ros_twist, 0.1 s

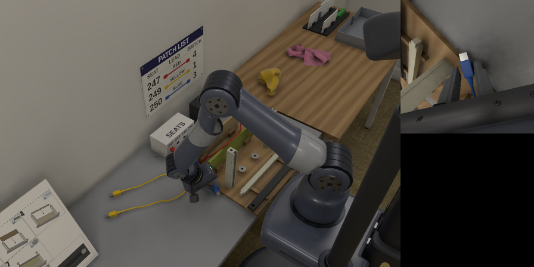R 402 47 24, -30 -52 -80, 51 62 -59, 23. Base. Camera -64 772 1135, 42 -58 -70, -81 -59 0

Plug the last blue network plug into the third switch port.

twist: {linear: {x: -0.002, y: -0.002, z: -0.005}, angular: {x: 0.00, y: 0.00, z: 0.00}}
gripper: {position: 0.023}
cmd_vel: {linear: {x: 0.000, y: 0.000}, angular: {z: 0.00}}
